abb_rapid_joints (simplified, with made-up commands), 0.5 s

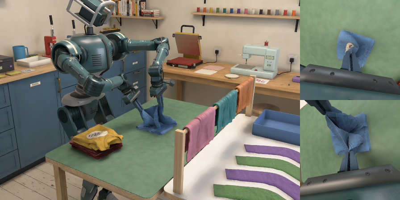R joints 73 19 -104 122 -146 75 113, 358 40 885, 45 29 -85, 8 -95 -29, 4. L joints 97 13 -111 86 91 -84 -107, 480 68 931, 5 24 -97, 3 -97 -24, 5. Torso joints 422. Base. Camera 1330 -1343 1534, -52 79 -33, 84 55 0
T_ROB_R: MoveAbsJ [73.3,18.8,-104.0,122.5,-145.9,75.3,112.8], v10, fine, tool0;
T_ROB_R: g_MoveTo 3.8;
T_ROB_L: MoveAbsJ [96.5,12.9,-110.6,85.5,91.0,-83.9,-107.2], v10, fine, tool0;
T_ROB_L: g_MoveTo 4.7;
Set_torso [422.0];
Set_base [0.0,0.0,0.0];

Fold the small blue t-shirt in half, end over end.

T_ROB_R: MoveAbsJ [72.4,23.1,-104.9,121.3,-147.5,67.3,111.1], v40, fine, tool0;
T_ROB_R: g_MoveTo 5.8;
T_ROB_L: MoveAbsJ [92.7,4.8,-113.8,75.9,87.1,-84.3,-107.4], v100, fine, tool0;
T_ROB_L: g_MoveTo 0.0;
Set_base [0.0,0.1,0.0];
